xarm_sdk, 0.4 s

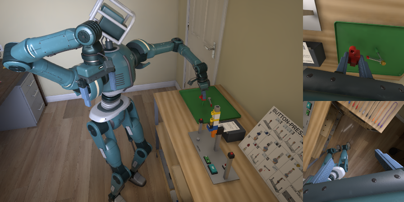R 328 -351 547, 0 0 -100, 0 -100 0, 110. L 432 397 165, 14 10 -99, -59 81 0, 26. Base. Camera 824 -741 916, -49 67 -56, 82 57 -4
right.set_servo_cartesian([328.3, -350.8, 547.5, 179.9, 0.0, 0.0])
right.set_gripper_position(850)
left.set_servo_cartesian([432.4, 397.4, 164.9, -179.8, 9.9, -143.7])
left.set_gripper_position(200)
base.move(0.0, 0.0, 0.0)

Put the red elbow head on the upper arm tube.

right.set_servo_cartesian([328.3, -350.9, 547.4, 180.0, 0.0, 0.0])
left.set_servo_cartesian([471.5, 348.1, 240.3, -179.3, 10.1, -141.3])
left.set_gripper_position(0)
